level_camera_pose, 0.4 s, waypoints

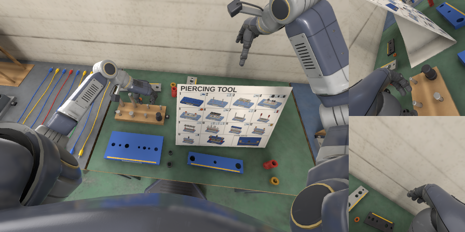R 231 350 443, 0 100 0, 14 0 99, 96, tips 15 -12 123, 21 106 124, 4 106 125, -13 107 122, -28 104 102. L -135 607 400, 0 100 0, -99 0 -13, 36, tips 15 -21 124, 24 -72 126, 6 -72 125, -10 -40 66, -22 -39 59. Base. Head 8 62. Camera 695, 0 88 47, 100 0 0
R558588361500600500514500599096t500500500i500500500m500500500r500500500l500500500 L466652350500600500401500487036t500500500i500500500m500500500r500500500l500500500 B500500500 E500500

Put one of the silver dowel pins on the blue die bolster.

L466655350500600500401500487026t500496501i500506500m500504501
